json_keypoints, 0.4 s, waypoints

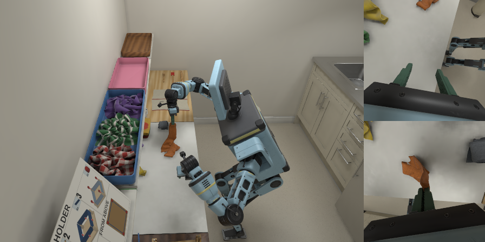R 493 -215 181, -4 24 -97, 12 -96 -24, 3. L 430 271 191, 3 -42 -91, -100 -8 0, 60. Base. Camera 518 1239 1348, -5 -78 -62, -100 5 2
{"right": {"points": [497.3, -243.9, 297.4, 491.7, -203.8, 183.8, 494.5, -226.3, 178.1]}, "left": {"points": [425.8, 321.7, 299.8, 389.8, 267.9, 191.1, 469.6, 274.4, 190.9]}, "base": [0.0, 0.0, 0.000]}

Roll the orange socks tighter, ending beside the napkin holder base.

{"right": {"points": [501.1, -269.5, 275.5, 494.6, -225.1, 163.5, 497.4, -249.0, 156.6]}, "left": {"points": [425.9, 321.6, 299.8, 389.9, 267.8, 191.2, 469.7, 274.4, 191.0]}, "base": [-0.1, 0.1, 0.000]}
